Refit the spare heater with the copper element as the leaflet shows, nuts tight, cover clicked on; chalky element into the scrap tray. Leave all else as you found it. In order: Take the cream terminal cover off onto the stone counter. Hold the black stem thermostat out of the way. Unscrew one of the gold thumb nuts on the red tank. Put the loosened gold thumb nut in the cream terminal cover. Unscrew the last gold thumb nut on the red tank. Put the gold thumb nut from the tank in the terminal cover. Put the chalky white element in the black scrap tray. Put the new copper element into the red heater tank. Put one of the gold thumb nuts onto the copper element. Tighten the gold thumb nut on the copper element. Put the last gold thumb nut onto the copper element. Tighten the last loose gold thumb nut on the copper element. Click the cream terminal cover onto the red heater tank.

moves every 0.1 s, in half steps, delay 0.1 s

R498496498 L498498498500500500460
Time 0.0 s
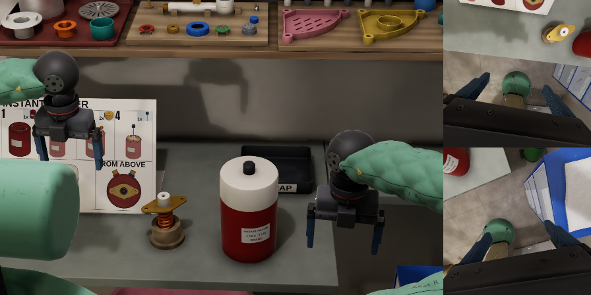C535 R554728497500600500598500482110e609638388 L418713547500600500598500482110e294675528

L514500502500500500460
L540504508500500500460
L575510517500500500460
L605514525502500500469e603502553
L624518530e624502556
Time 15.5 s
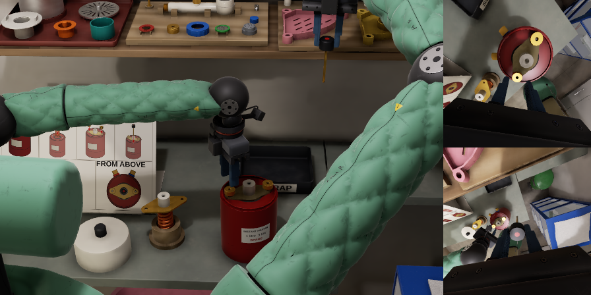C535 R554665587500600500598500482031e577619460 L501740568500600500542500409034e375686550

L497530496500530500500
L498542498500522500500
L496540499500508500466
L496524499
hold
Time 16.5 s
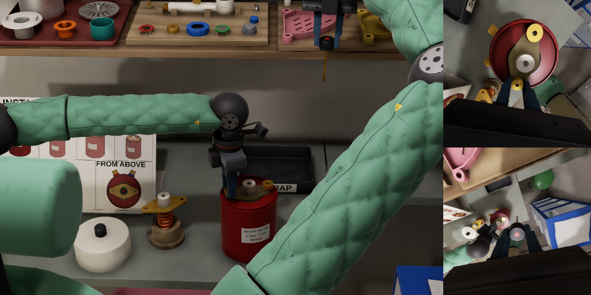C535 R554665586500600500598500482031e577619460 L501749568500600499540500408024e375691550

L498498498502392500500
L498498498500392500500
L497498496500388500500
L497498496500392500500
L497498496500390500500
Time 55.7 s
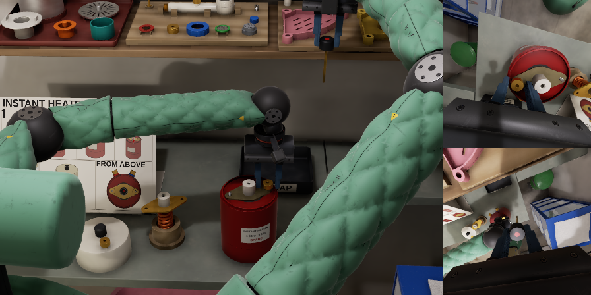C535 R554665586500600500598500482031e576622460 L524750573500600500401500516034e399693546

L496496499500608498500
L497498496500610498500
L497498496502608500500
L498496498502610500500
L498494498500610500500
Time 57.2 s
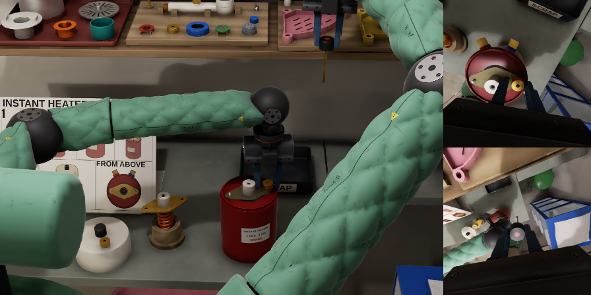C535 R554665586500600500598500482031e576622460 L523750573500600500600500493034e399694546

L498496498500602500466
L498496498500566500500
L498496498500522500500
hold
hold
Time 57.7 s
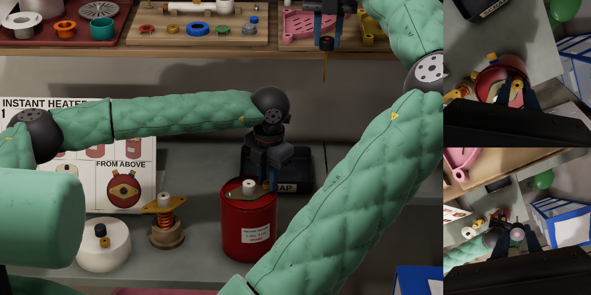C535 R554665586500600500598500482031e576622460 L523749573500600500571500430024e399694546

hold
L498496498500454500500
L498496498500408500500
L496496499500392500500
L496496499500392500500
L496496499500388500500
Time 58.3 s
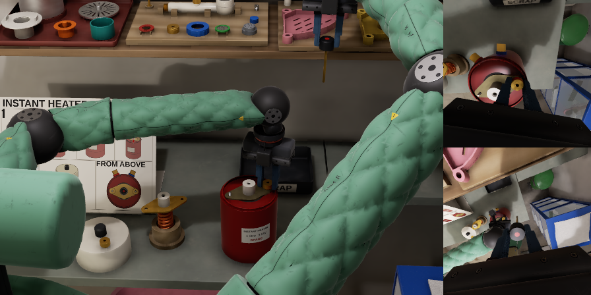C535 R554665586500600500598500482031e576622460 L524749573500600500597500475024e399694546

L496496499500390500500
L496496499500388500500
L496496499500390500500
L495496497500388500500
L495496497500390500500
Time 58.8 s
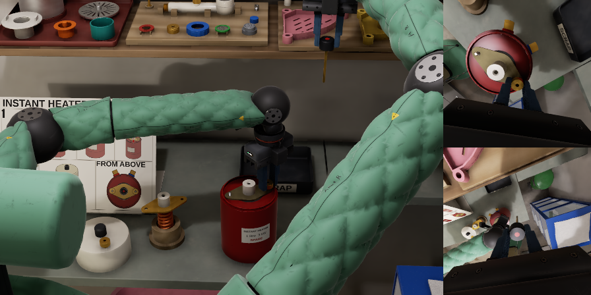C535 R554665586500600500598500482031e576622460 L524749573500600500571500570024e399694546

L495496497500390500500
L495496497500388500500
L495496497500390500500
L495496497500390500500
L495496497500392502500
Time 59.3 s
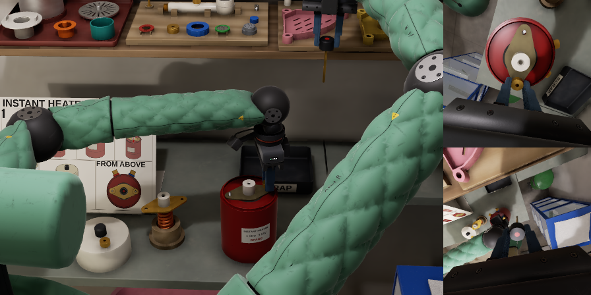C535 R554665587500600500598500482031e576622460 L524749573501600500477500597024e399693546

L495496497500392502500e519514495
L495496497500388500500
L495496497500390500500
L495496497498390500500
L497496496498390500500
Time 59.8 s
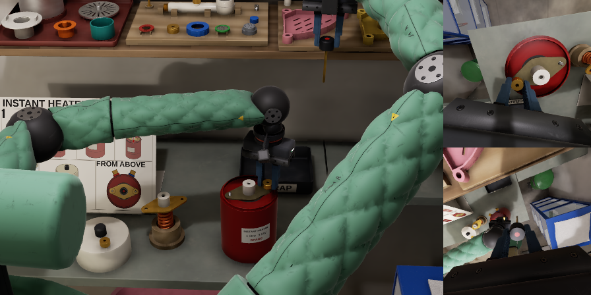C535 R554665587500600500598500482031e575622460 L524749573500600501405500532024e399693546

L497496496500392500500
L497496496500392500500
L497496496500390500500
L497496496500388500500
L497496496500390500500
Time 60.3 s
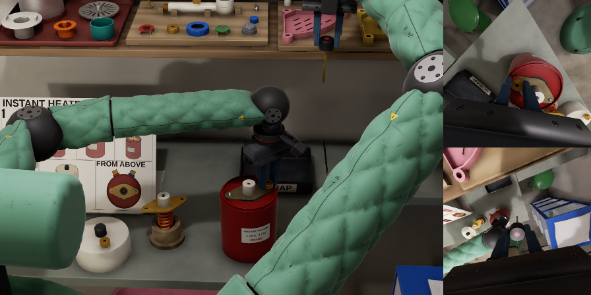C535 R554665587500600500598500482031e575622460 L523749573500600500423500436024e399692546

L497496496500390500510
L498496498500448500500
L498496498500536500500
L498496498500592500500
L498498498500608500500
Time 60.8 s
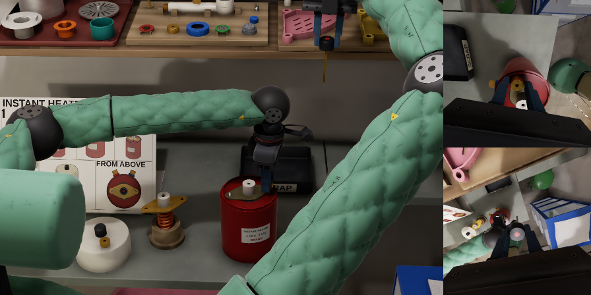C535 R554665586500600500598500482031e576622460 L524749573500600500466500406034e399692546

L498498498500612500500
L497496496500608500500
L497496496500608500500
L497496496500610500500
L498498498500610500500
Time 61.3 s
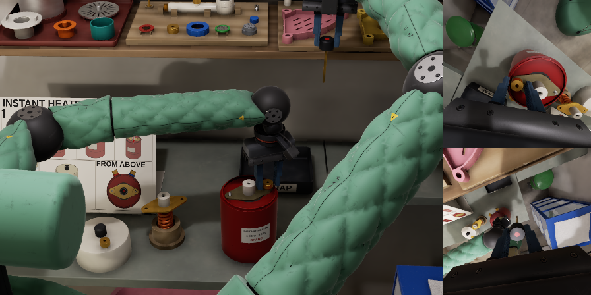C535 R554665587500600500598500482031e575622460 L524749573500600500402500479034e399693546

L498498498500608500500
L498496498500606498500
L497496496500608498500
L496496499500610500500
L496496499500610500500
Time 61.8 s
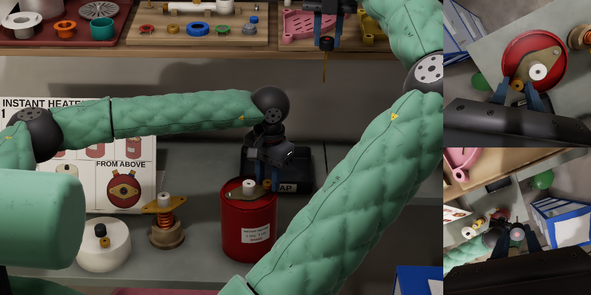C535 R554665587500600500598500482031e575622460 L524749573500600500438500579034e399693546

L498496498500610500500
L497498496500610500500
L498496498500608500500
L498496498500608498500
L498496498500610498500
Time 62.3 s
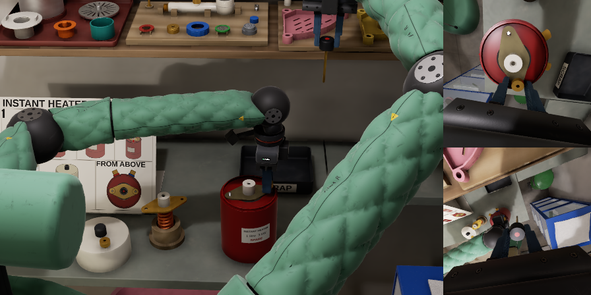C535 R554665586500600500598500482031e575622460 L523749573500600500526500597034e399694546

L496496499500608500500
L496496499500608500500
L498496498500610500500
L498496498500610500500
L498496498500610500500
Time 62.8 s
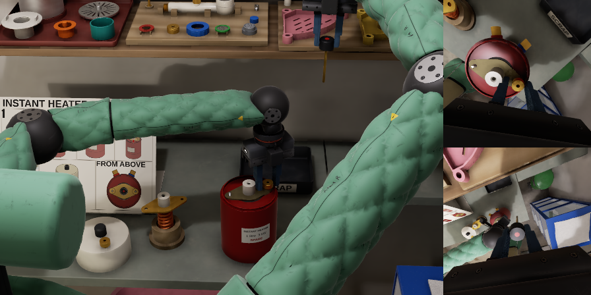C535 R554665586500600500598500482031e575622460 L523749573500600500596500529034e399694546

L498496498500610498500
L498496498500610498500
L498496498500598500466
L498496498502554500500
hold
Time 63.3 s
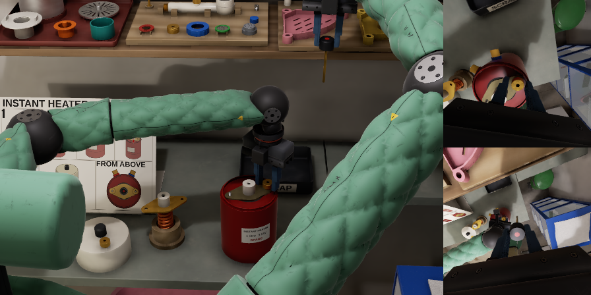C535 R554665587500600500598500482031e575622460 L523749573500600500577500436032e399695546

hold
hold
hold
L498496498500454500500
L496496499500408500500
L496496499500392500500
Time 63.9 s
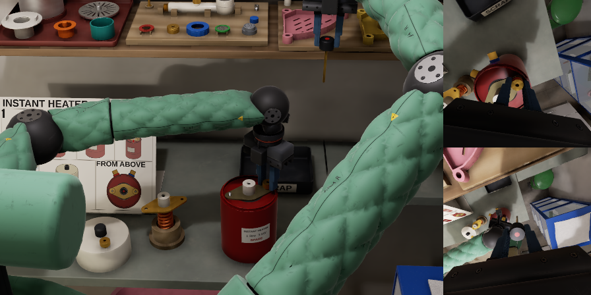C535 R554665586500600500598500482031e575622460 L523749573500600500580500440023e399695546

L496496499500390500500
L496496499500390500500
L496496499500388500500
L496496499500390500500
L495496497500392500500
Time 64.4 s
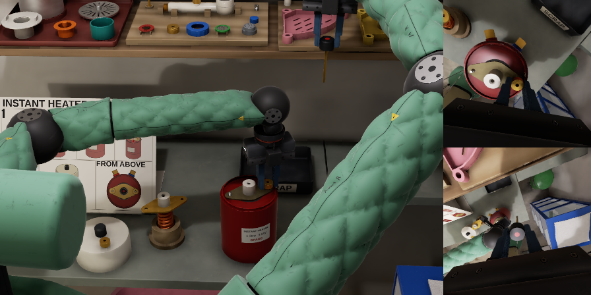C535 R554665586500600500598500482031e575622460 L524749573500600500593500536023e399694546

L495496497500388500500
L495496497500388500500
L495496497500390500500
L495496497500390500500
L495496497500390500500
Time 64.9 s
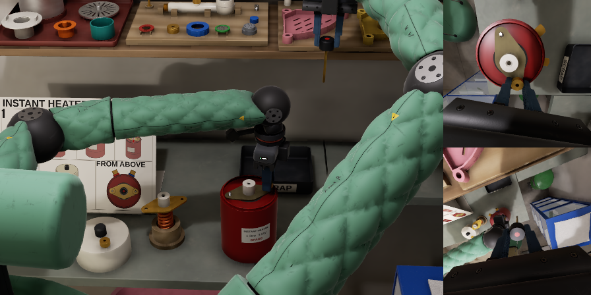C535 R554665587500600500598500482031e575622460 L524749573500600500518500598023e399693546

L495496497500390500500
L495496495500392500500
L495496495500390500500
L495496495500392500500
L495496497500388500500
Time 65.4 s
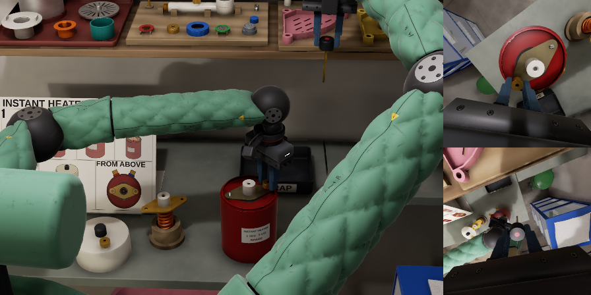C535 R554665587500600500598500482031e575622460 L524749573500600500426500567023e399693546

L495496497498388500500
L495496497498388500500
L497496496500392500500
L497496496500390500500
L497496496500392500500
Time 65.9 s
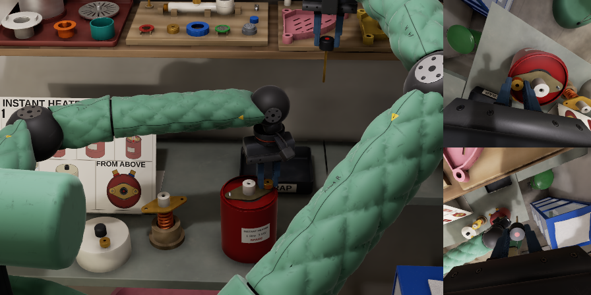C535 R554665586500600500598500482031e575622460 L524749573500600500404500471023e399692546

L497496496500390500500
L497496496500392500500
L497496496500390500511
L498496498500444500500
L498496498500536500500
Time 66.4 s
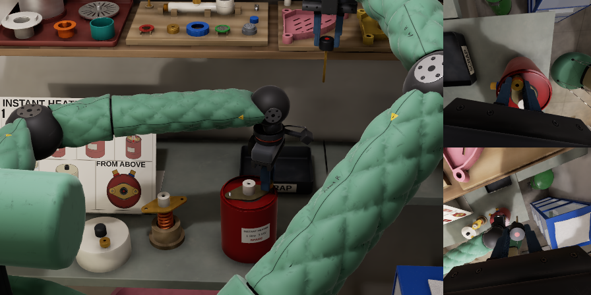C535 R554665587500600500598500482031e575622460 L523749573500600500475500403023e399691546

L498496498500592500500
L498496498500610500500
L498496498500610500500
L497498496500608500500
L497498496500610500500
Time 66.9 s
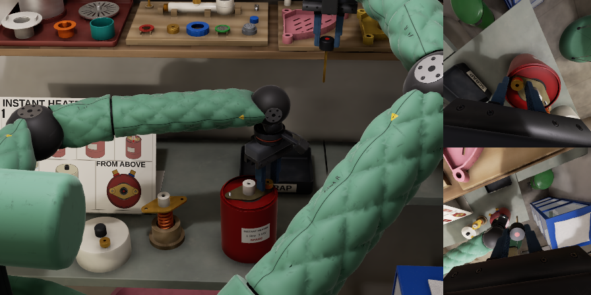C535 R554665586500600500598500482031e575622460 L524749573500600500419500442034e399692546

L497496496500610500500
L498496498500610500500
L498498498500608498500
L497498496500610498500
L495496497500608500500
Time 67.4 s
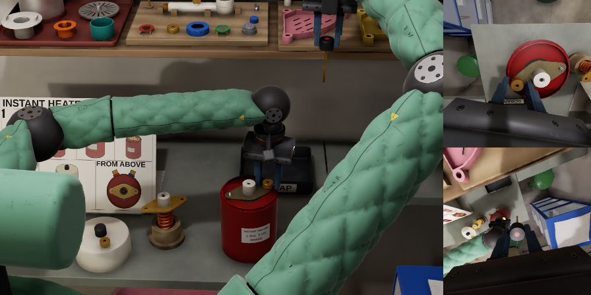C535 R554665586500600500598500482031e575622460 L524749573500600500408500540034e399693546

L496496499500608500500
L498496498500608500500
L498496498500610500500
L498496498500610500500
L498498498500608500500
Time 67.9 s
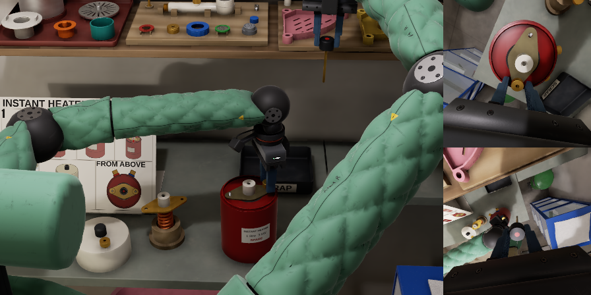C535 R554665586500600500598500482031e575622460 L523749573500600500486500599034e399693546

L498496498500610498500
L498496498500608498500
L496496499500610500500
L495496497500610500500
L498496498500612500500
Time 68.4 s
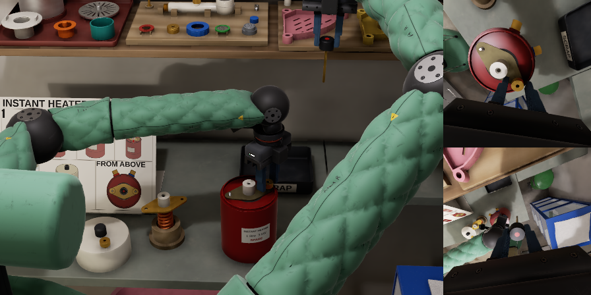C535 R554665587500600500598500482031e575622460 L523749573500600500576500565034e399694546

L498496498500608500500
L498496498500610500500
L498496498500608498500
L498496498500608498500
L498496498500594500466
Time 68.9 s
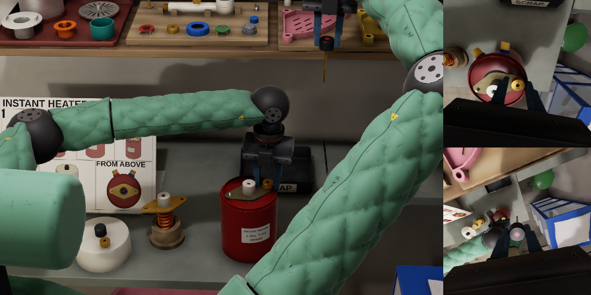C535 R554665586500600500598500482031e575622460 L523749573500600500595500467034e399694546

L498496498502554500500
L498496498502518500500
L496496499500502500500
hold
hold
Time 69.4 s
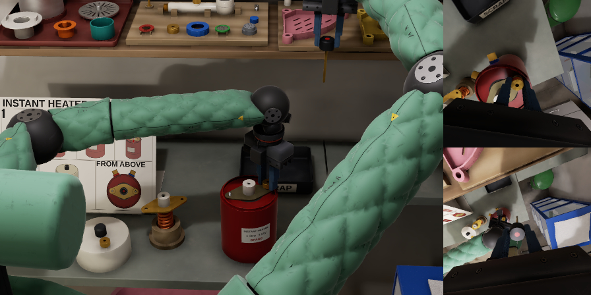C535 R554665586500600500598500482031e575622460 L523749573500600500571500430023e399694546

L496496499500454500500
L496496499500408500500
L496496499500390500500
L496496499500390500500
L496496499500390500500
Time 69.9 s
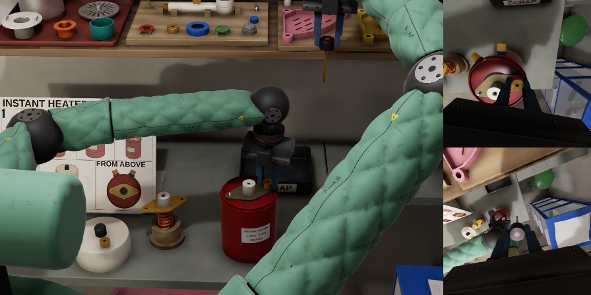C535 R554665586500600500598500482031e575622460 L524749573500600500597500476023e399694546

L496496499500388500500
L496496499500390500500
L496496499500388500500
L495496497500388500500
L495496497500388500500
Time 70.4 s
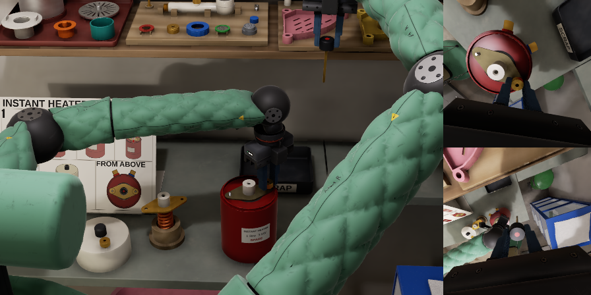C535 R554665587500600500598500482031e575622460 L524749573500600500572500570023e399694546

L493496497500388500500
L493496497500390500500
L495496497500388500500
L495496497500388500500
L495496497500390500500
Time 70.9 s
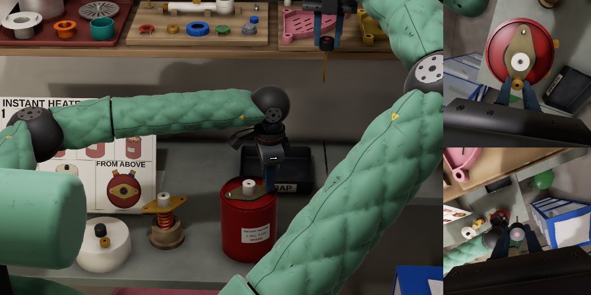C535 R554665587500600500598500482031e575622460 L524749573500600500478500597023e399693546

L495496497500386500500
L495496495500390500500
L495496495498390500500
L495496495498390500500
L495496497500390500500
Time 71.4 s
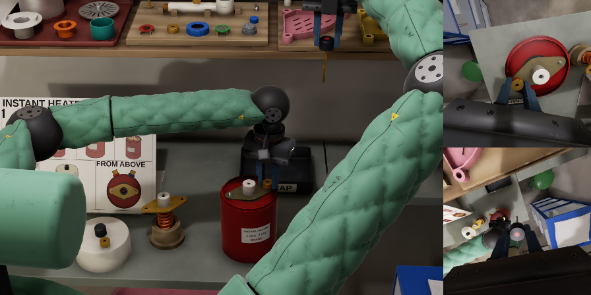C535 R554665587500600500598500482031e575622460 L524749573500600500405500532023e399692546

L495496497500390500500
L497496496498388500500
L497496496498388500500
L497496496500390500500e514518496
L497496496500390500500
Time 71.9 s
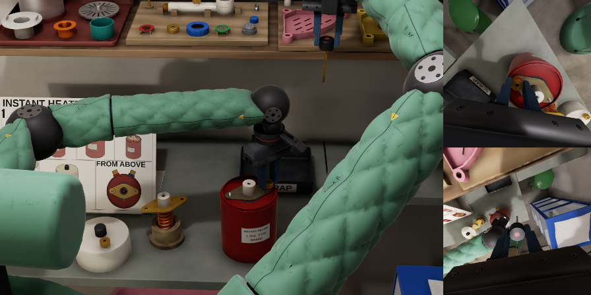C535 R554665586500600500598500482031e575622460 L523749573500600500423500436023e399692546

L498496498500390500511
L498496498500446500500
L498496498500534500500
L498498498500592500500
L498498498500608500500
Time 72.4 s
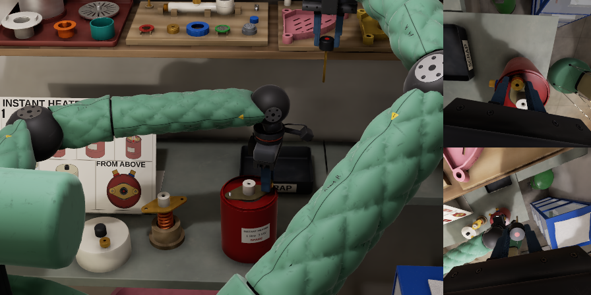C535 R554665586500600500598500482031e576622460 L523749573500600500466500406034e399692546

L498496498500610500500
L497496496500608500500
L497498496500610500500
L497496496500610498500
L498496498500610498500
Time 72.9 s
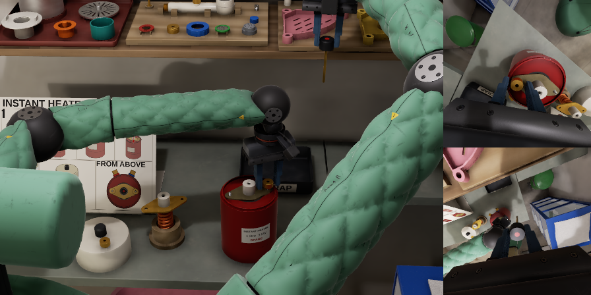C535 R554665586500600500598500482031e576622460 L524749573500600500402500479034e399693546

L498496498500610500500
L498496498500610500500
L497496496500610500500
L497496496500610500500
L498496498500610498500
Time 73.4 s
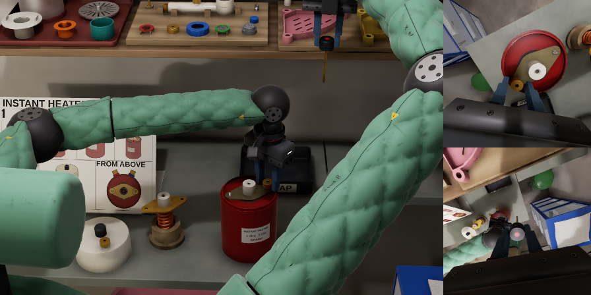C535 R554665587500600500598500482031e576622460 L523749573500600500431500572034e399693546

L496496499500608498500
L496496499502608500500
L498496498502608500500
L498496498500608500500
L498496498500610500500
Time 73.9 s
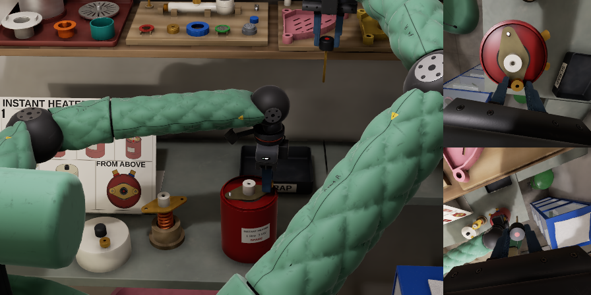C535 R554665587500600500598500482031e576622460 L523749573500600500525500597034e399694546

L498496498500610500500
L498498498500610500500
L498498498500610500500
L498496498500608500500
L498496498500610500500
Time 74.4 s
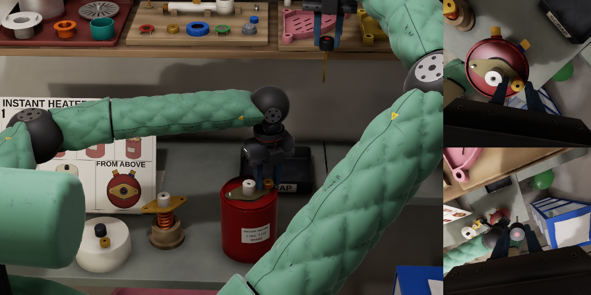C535 R554665586500600500598500482031e576622460 L523749573500600500596500529034e399694546

L498496498500608500500
L498496498500610500500
L496496499500596500466
L496496499500556500500
L497496496500516500500
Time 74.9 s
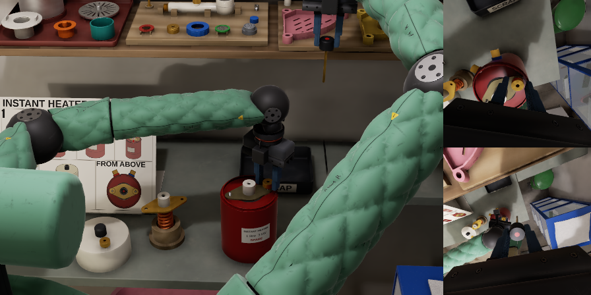C535 R554665586500600500598500482031e576622460 L523749573500600500577500436030e399694546

hold
L496496499500500500500
hold
hold
L496496499500454500500
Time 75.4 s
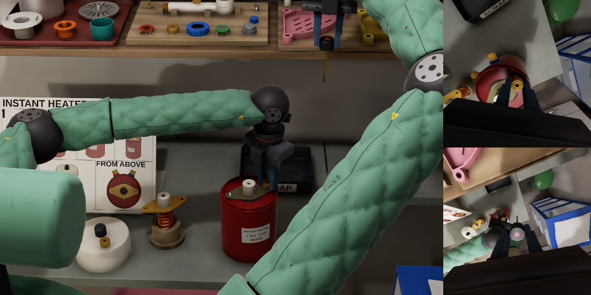C535 R554665586500600500598500482031e576622460 L524749573500600500571500430023e399694546

L495496497500408500500
L495496497500390500500
L495496497500388500500
L495496497500388500500
L495496497500390500500
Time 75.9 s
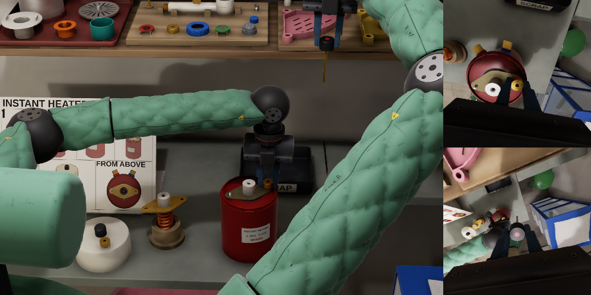C535 R554665587500600500598500482031e576622460 L524749573500600500600500496023e399694546

L495496497500390500500
L495496497500390500500
L495496497500388500500
L495496497500386500500
L495496497500390500500
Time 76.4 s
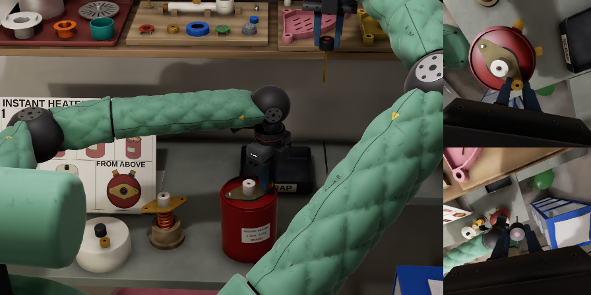C535 R554665587500600500598500482031e576622460 L524749573500600500556500583023e399693546

L495496497500388500500
L495496497500388500500
L495496497500388500500
L495496495500386500500
L495496495500388500500
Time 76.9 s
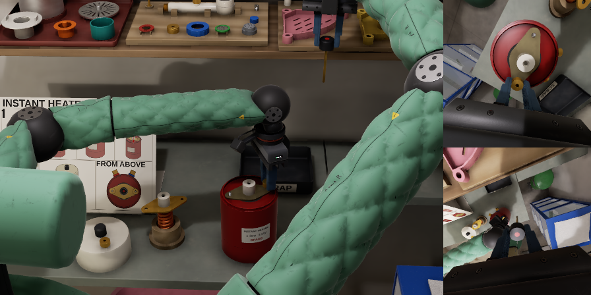C535 R554665587500600500598500482031e576622460 L524749573500600500459500591023e399693546

L495496497500390500500
L495496497500388500500
L495496497500388500500
L495496497500390500500
L495496497500390500500
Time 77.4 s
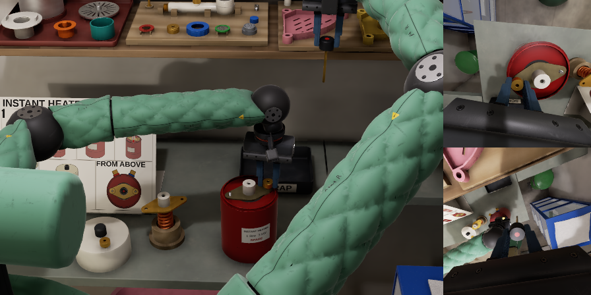C535 R554665586500600500598500482031e576622460 L524749573500600500401500512023e399692546

L495496497500390500500
L498496498500390500500
L498496498498390500500
L497494496498390500500
L495492497500390500500
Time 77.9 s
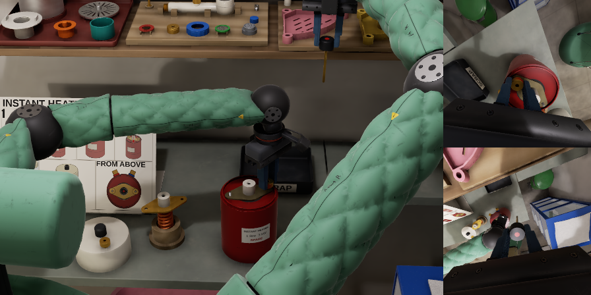C535 R554665586500600500598500482031e576622460 L524749573500600500438500422023e399692546

L498494498500420500500
L498494498500462500500
hold
hold
L498492498500502500500
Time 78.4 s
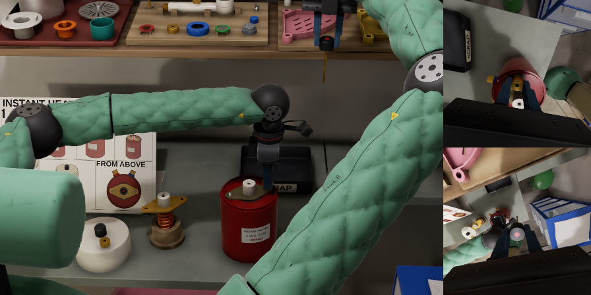C535 R554665586500600500598500482031e576622460 L523748573500600500491500400023e399691546

L496472499500506500500
L494452499500510500500
L473450498500514500500
L447466498500518500500
L413482503500522500500e431514514
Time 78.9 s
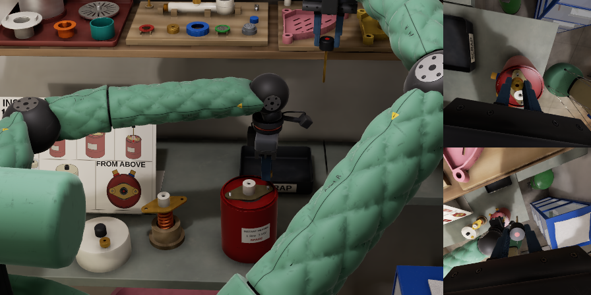C535 R554665587500600500598500482031e576622460 L522741573500600500484500401023e397687546

L387494505500524500500e405520516
L375504504498526500500
L371510505498528500500
L375520502498528500500
L373524503500528500500
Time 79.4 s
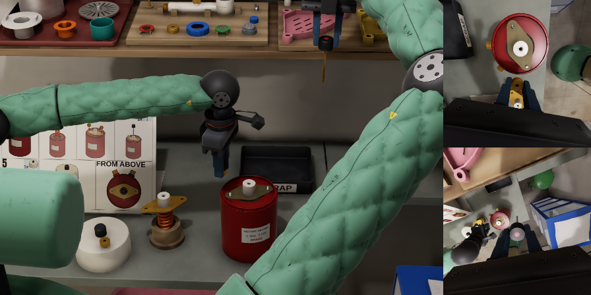C535 R554665587500600500598500482031e576622460 L493740574500600500462500408023e368688550

L375526502500526502500
L375526504500526502500
L377526504498528500500
L373528505498528500500
L377530502500526500500
